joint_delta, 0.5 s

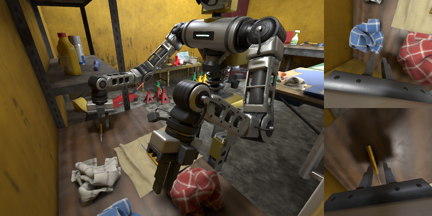R joints 45 13 -36 65 31 -92 -54, 555 -168 858, 10 1 -99, -97 20 -10, 30. L joints 24 21 -2 103 14 -101 96, 513 322 957, 42 11 -90, -91 0 -42, 20. Torso joints 485. Base. Camera 628 517 1269, -46 -76 -46, -85 52 -2

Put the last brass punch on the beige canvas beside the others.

R518492499444506514475500 L500500500499500500500500
